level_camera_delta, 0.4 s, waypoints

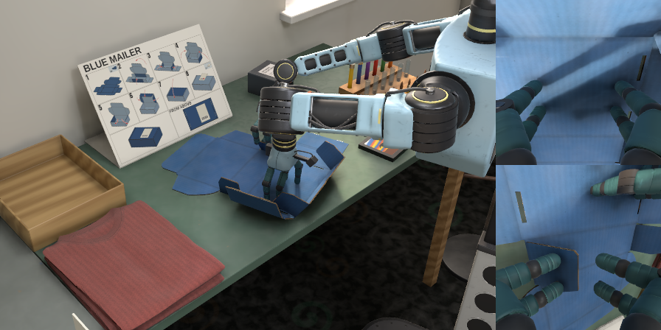R 49 962 1436, -25 86 -44, -42 -51 -75, 34, tips 19 -25 110, 19 25 109, -19 25 110, -19 -25 110. L 92 991 1294, 0 100 0, -50 0 -87, 87, tips 19 52 131, 19 -51 131, -19 -51 131, -19 51 131. Base. Camera 1807, 0 58 82, 100 0 0

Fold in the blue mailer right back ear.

R499492501500500500499t500501500i500500500m500500500r500501499 L499512498500500500498t499497501i500500501m500501500r500502501 B500500500
